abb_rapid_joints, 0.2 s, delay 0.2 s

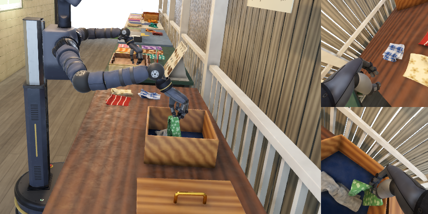R joints 46 72 -24 67 72 -67 -5, 559 -635 180, 2 0 -100, 98 -18 2, 0, tips 13 36 125, 23 49 125, 7 52 126, -10 43 56, -22 42 51. L joints 65 82 -59 101 100 -62 -19, 505 400 186, -1 0 -100, -82 58 1, 21, tips 16 -29 124, 23 -65 125, 7 -65 125, -10 -40 66, -21 -39 60. Torso joints 642. Base. Camera 192 -1923 686, 21 92 -33, 98 -19 8
T_ROB_R: MoveAbsJ [45.9,71.6,-24.5,67.3,71.7,-67.2,-4.6], vmax, fine, tool0;
T_ROB_R: g_MoveTo 0.0;
T_ROB_R: Set_thumb [13.4,36.2,125.0];
T_ROB_R: Set_index [23.3,49.1,125.2];
T_ROB_R: Set_middle [7.2,51.8,125.8];
T_ROB_R: Set_ring [-10.0,42.8,56.0];
T_ROB_R: Set_little [-21.8,42.1,50.7];
T_ROB_L: MoveAbsJ [65.2,82.2,-59.3,101.3,99.7,-61.8,-19.3], vmax, fine, tool0;
T_ROB_L: g_MoveTo 20.9;
T_ROB_L: Set_thumb [15.5,-28.9,123.9];
T_ROB_L: Set_index [23.3,-64.7,125.2];
T_ROB_L: Set_middle [6.6,-64.8,125.3];
T_ROB_L: Set_ring [-9.6,-39.9,65.7];
T_ROB_L: Set_little [-21.0,-38.6,59.8];
Set_torso [642.2];
Set_base [0.0,0.0,0.0];

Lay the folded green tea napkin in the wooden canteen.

T_ROB_R: MoveAbsJ [42.2,72.5,-24.3,68.2,73.1,-65.7,-4.1], vmax, fine, tool0;
T_ROB_R: Set_thumb [17.1,56.8,117.5];
T_ROB_R: Set_index [20.7,40.2,121.3];
T_ROB_R: Set_middle [5.8,42.5,121.0];
T_ROB_R: Set_ring [-10.0,42.3,56.2];
T_ROB_R: Set_little [-21.4,42.1,50.6];
T_ROB_L: g_MoveTo 21.1;
T_ROB_L: Set_index [23.3,-64.8,125.2];
T_ROB_L: Set_middle [6.1,-65.0,125.7];
T_ROB_L: Set_little [-21.2,-39.1,59.4];
